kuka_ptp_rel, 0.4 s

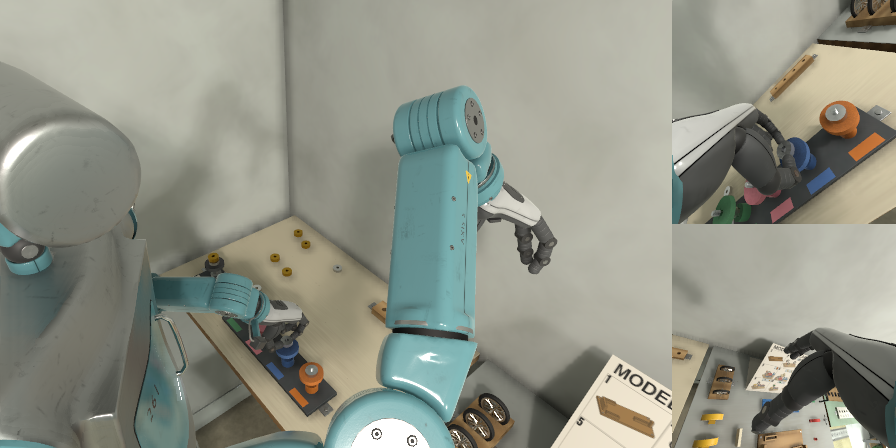R joints 102 6 -55 75 51 -108 53, 553 -30 1295, 0 0 -100, 100 0 0, 96, tips 15 -12 123, 21 106 124, 4 106 125. L joints -11 25 -21 136 -15 -91 56, 324 248 872, 0 0 -100, -88 -47 0, 10, tips 18 -29 107, 18 -64 107, 7 -44 63. Torso joints 372. Base. Camera 261 -415 1670, 19 79 -59, 98 -22 3

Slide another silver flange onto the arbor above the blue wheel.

L: PTP_REL {A1 -0.52, A2 -0.06, A3 -0.11, A4 -1.45, A5 -0.40, A6 1.78, A7 0.56}
L: GRIP(0.0)
